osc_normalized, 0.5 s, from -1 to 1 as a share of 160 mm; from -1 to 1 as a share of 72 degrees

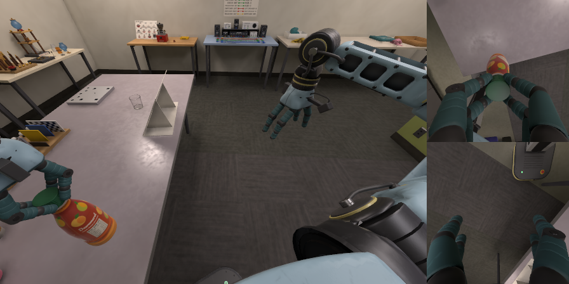R 373 -414 1115, 0 0 -100, 0 100 0, 112, tips 19 -66 131, 19 66 131, -19 66 131, -19 -66 131. L 375 186 1147, -1 0 -100, 74 -67 -1, 15, tips 19 16 130, 19 -16 130, -19 -13 129, -19 12 130. Base. Camera 127 -36 1425, 64 -31 -71, -43 -90 0

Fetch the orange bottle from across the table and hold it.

[0.000, 0.002, 0.000, 0.000, 0.000, 0.000, -1.00, 0.000, 0.000, 0.000, 0.000, 0.000, 0.000, 0.000, 0.000, 0.000, 0.000, 0.000, 0.000, 0.000, 0.001, 0.000, 0.000, 0.000, 0.000, 0.99, 0.000, 0.000, 0.000, 0.000, 0.000, -0.006, 0.000, 0.000, 0.000, 0.000, 0.000, 0.000, -0.117, 0.046, -0.011]
